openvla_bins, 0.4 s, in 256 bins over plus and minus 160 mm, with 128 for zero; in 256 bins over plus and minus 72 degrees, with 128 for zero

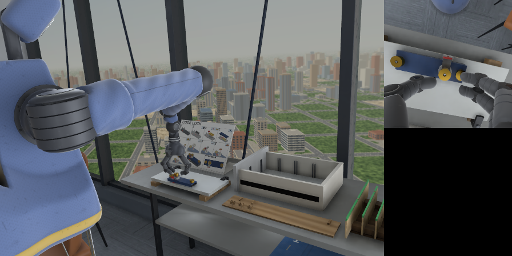R -80 245 1635, 6 97 23, -86 -6 50, 46, tips 0 -34 158, 15 34 160, -15 34 160. Base. Camera 684, -8 -97 -23

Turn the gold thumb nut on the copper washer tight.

117 130 124 128 128 128 77 128 128 128 128 128 128 128 128 128 128 128 128
